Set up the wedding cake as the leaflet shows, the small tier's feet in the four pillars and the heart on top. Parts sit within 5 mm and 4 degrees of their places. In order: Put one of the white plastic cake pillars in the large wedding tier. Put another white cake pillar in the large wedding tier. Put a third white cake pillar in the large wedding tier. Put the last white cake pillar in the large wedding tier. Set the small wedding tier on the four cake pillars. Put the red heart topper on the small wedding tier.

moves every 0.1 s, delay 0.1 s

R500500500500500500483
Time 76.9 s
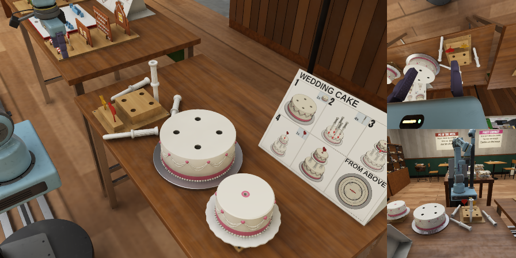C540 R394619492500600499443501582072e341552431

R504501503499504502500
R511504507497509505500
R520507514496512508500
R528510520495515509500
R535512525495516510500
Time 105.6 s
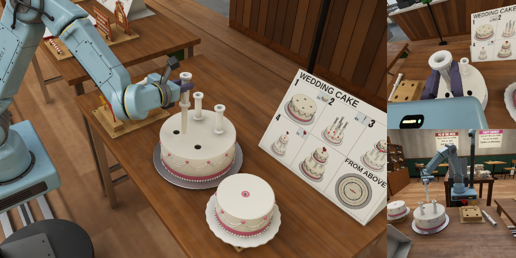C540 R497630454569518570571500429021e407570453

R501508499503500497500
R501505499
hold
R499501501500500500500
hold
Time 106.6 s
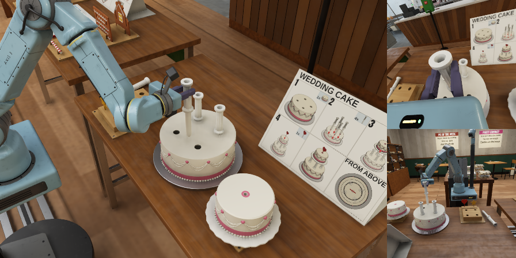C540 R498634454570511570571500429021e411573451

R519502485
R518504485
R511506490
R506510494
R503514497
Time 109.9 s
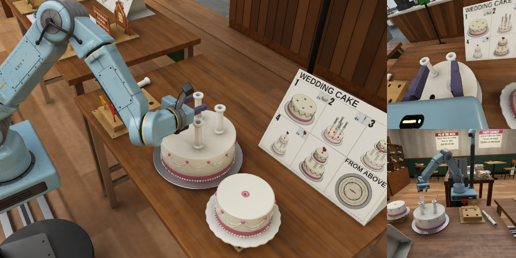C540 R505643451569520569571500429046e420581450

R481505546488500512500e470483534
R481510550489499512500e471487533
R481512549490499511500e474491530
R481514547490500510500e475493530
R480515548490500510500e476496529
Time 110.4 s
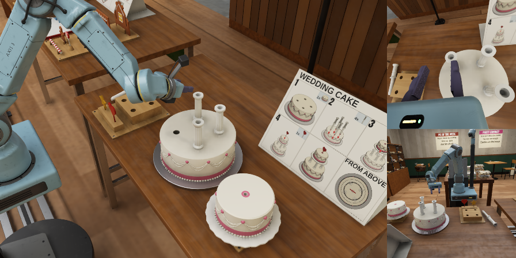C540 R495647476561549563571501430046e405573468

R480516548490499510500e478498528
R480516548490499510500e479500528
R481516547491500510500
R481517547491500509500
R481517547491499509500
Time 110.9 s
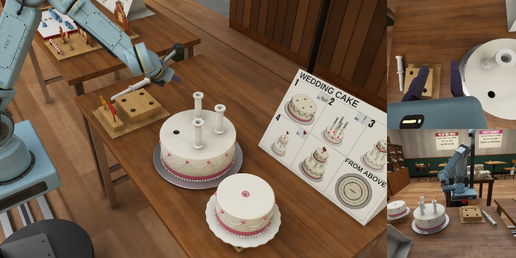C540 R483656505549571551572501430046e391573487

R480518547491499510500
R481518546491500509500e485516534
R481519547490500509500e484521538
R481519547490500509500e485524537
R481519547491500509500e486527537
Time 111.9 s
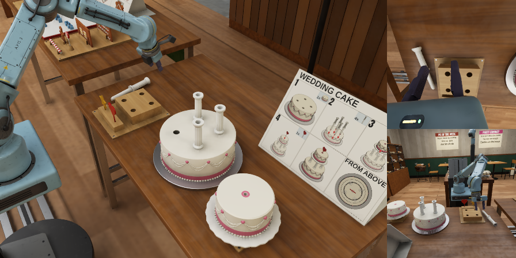C540 R463676553520596522573500431046e379596519

R482523543489499510500
R485520535490499510500
R489517525491499509500
R493512515494500506500
R496507507496500504500
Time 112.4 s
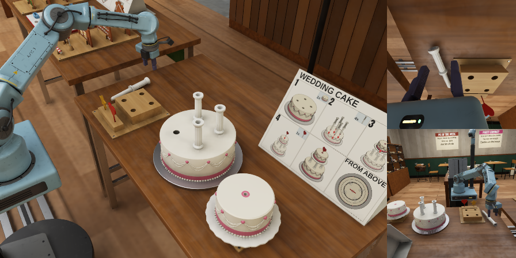C540 R454687571503600503573500432046e383616529

R499503502
hold
hold
hold
R493507499496500504488
R486514497493500507500
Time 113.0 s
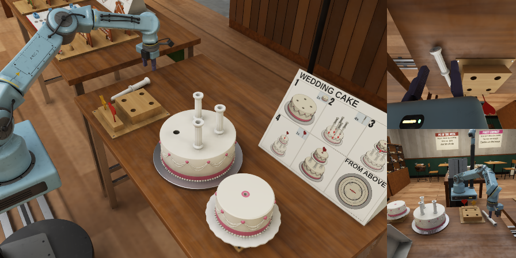C540 R454688572501600500573500432046e386620529

R482519496491500509500
R480519496490500510500
R481524496489500511500
R482526496490501510500
R487526498494501506500
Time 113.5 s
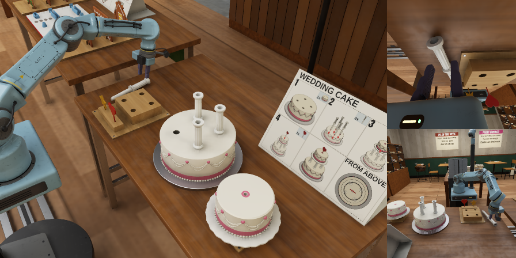C540 R443700570482597481573500432034e390631531

R493524501497500502500
R496519502
R497511503
R498504502
hold
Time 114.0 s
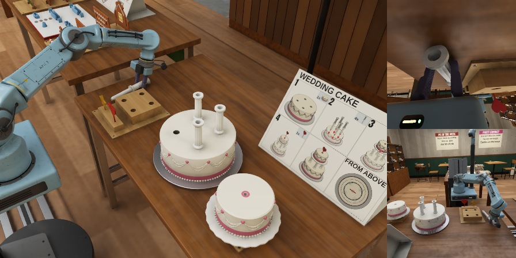C540 R440709570479595477573500431034e390637533

hold
hold
R500500500500500501466
hold
R500500500500500500500
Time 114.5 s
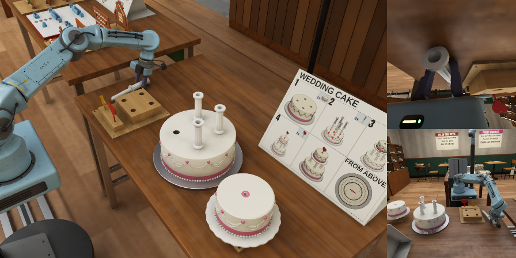C540 R440710570478595477573500431028e390638532

R500500500
hold
hold
hold
hold
R500483500501500500500
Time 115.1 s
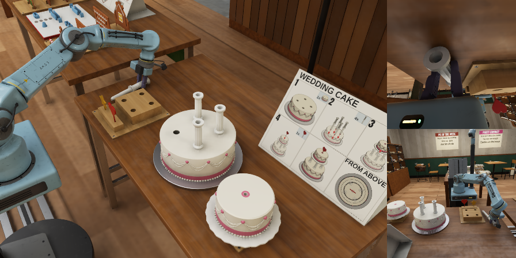C540 R440710570478595477573500431021e390638532

R501467498502499498500
R504461491506499494500
R507466483509499491500e473455498
R510466475512499490500e471453494
R513467468512499488500e474451488
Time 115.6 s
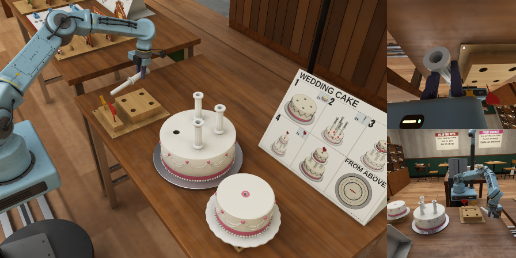C540 R442693565488598488574501433021e383622531

R515468463512499488500e480452483
R515469462512498489500
R516470460512498489500
R516472460512499489500
R516472459512499489500
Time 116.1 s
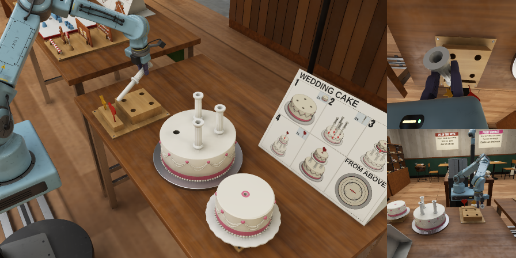C540 R451676545509599512576500435021e373597522

R516473459512499489500
R516474458512499490500
R516474458512499490500
R517475459512499490500
R517475458512499490500
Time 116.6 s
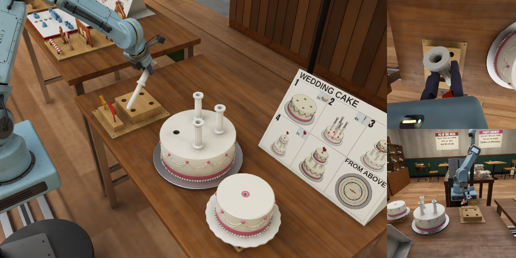C540 R460661523528590535578500437021e375576501

R516475458512498490500
R516475457513498489500
R516475456514498489500
R517476457514498489500e511491468
R517477456514499489500
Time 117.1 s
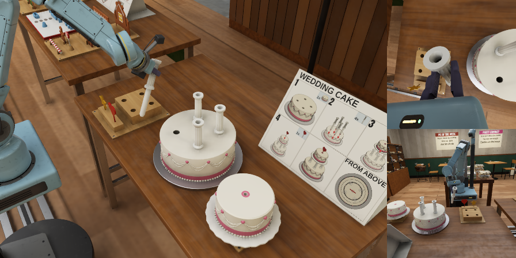C540 R469648499542571556580500439021e380563477

R516479458514499489500
R516480459514498489500
R515483462514498489500
R512488470513498490500
R509493477511499491500
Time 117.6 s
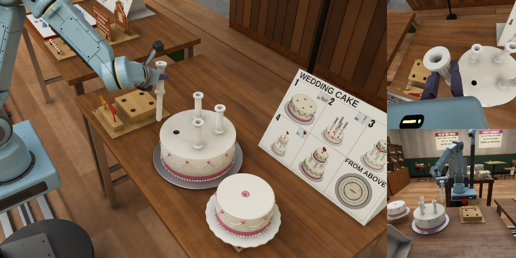C540 R478637477552545573581500442021e389563463

R506498486509499493500
R503501493506499496500
R501502496504500497500
hold
hold
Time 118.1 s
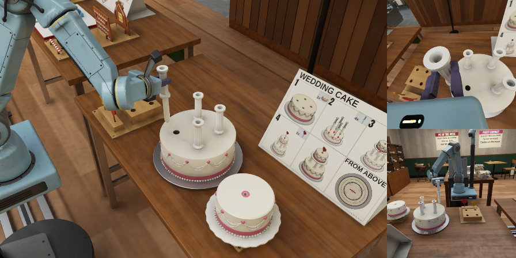C540 R480637471555529578582500443021e397566458

hold
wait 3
R511501492
R520502485
R519504486
R512506491
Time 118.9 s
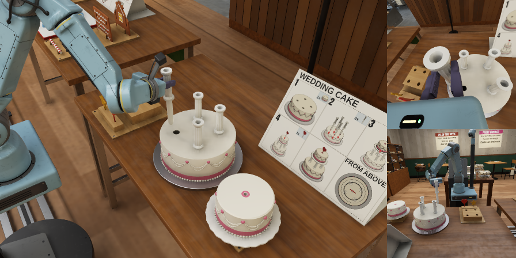C540 R484637468555530578582500443021e401568458

R506510495
R503514497
R501520499
R500528501
R500538501
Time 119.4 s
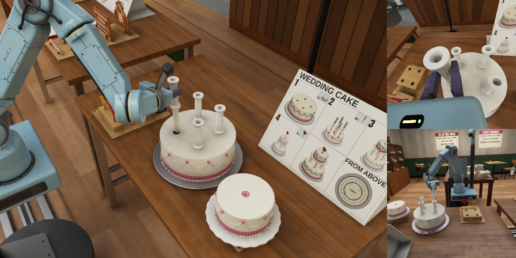C540 R488644466555530578582500443021e409573457

R500544500500500500500
R501546500
R501540500
R500523500
hold
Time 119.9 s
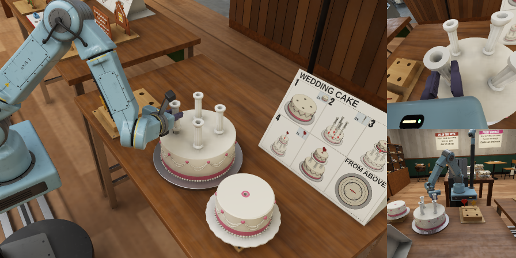C540 R488666466555529578582500443021e422585457

hold
R500500500
R500501500500500500525
hold
R500500500
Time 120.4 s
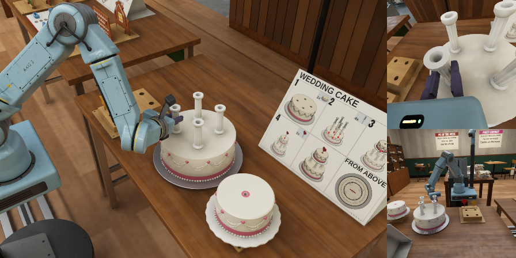C540 R488668466555529578582500443028e424586457

hold
hold
hold
R505500496500499500504
R509497493
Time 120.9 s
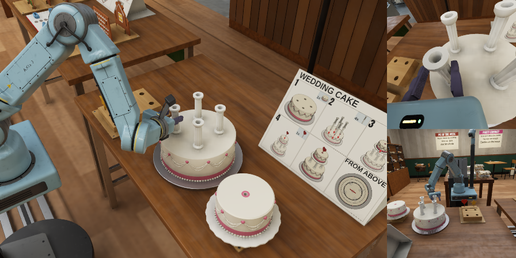C540 R488668466555529578582500443046e424586457

R507481495e493492501
R502463499e480480504
R500453499500501501500
R501455495498502504500
R502471485496503509500
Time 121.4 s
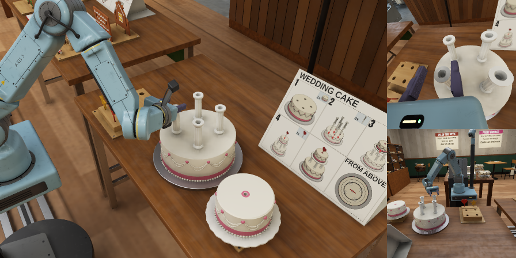C540 R490652463554531578582501443050e417579457

R505490473495505514500
R507503464496506517500
R507507460498507517500
R508509458500507517500
R508511458502507517500
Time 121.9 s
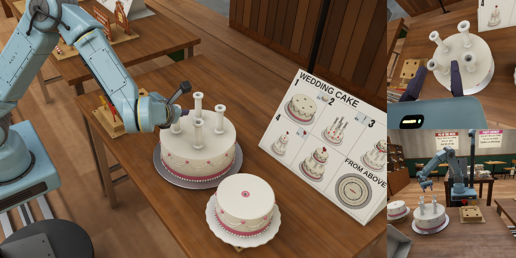C540 R494649444549552570571521433050e416578453

R508512458504507517500
R508512458506507516500e523521479
R508513459508508515500
R508514460509509514500
R507514461510509513500
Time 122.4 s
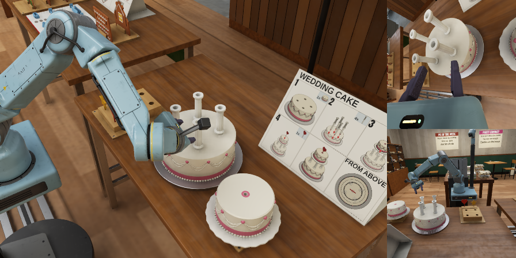C540 R498656424543558569553546429050e426586443

R507514462511509512500
R508514463512509510500
R508514464513509509500
R508514465514510509500
R508515465514510508500
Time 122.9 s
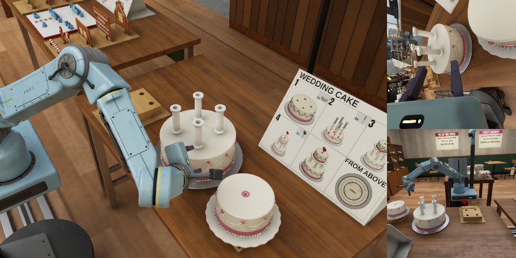C540 R502664401544550575526573436050e435602422

R507516467514510506500
R507516468514511505500
R508516470515511504500
R508517470515511503500
R507518470514512502500
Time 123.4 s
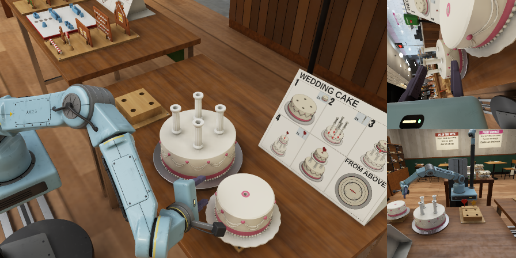C540 R506672386553535577508588454050e438615409

R507518473514512501500e503530481
R507519475515512500500e502530483
R507522475515512499500e501532483
R506523477514512499500
R505524480513512498500
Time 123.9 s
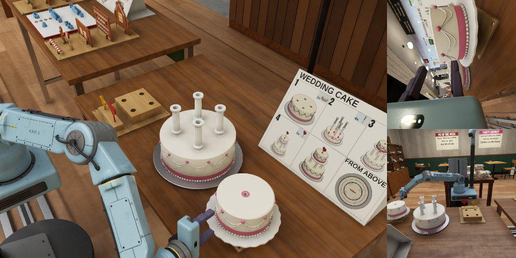C540 R510684370571514569498598482050e439635396

R504523484512512498500
R503523488510510498500
R503518494507507498500
R502514497505505498500
R500508499502503499500
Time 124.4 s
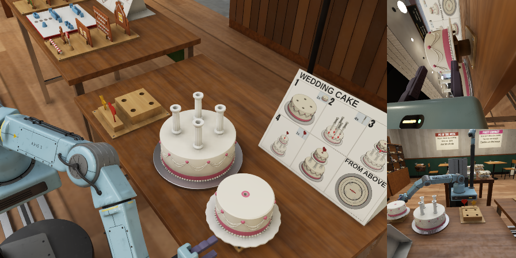C540 R512694364581501559500600498050e438644392

R500504499501502500500
hold
hold
hold
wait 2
R496502514500501500472
